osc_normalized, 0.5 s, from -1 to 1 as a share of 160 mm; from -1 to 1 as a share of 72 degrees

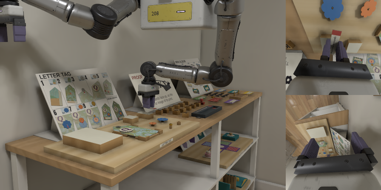R 610 -315 403, 0 0 -100, 0 -100 0, 94. L 42 -131 95, 0 0 -100, 99 -16 0, 19. Base. Camera 1193 627 384, -81 -56 -17, -57 82 0

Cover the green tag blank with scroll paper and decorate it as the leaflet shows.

[0.000, 0.000, 0.000, 0.000, 0.000, 0.000, -1.00, 0.607, 0.410, -0.063, 0.003, 0.000, -0.525, 0.99, 0.000, 0.000, 0.000]
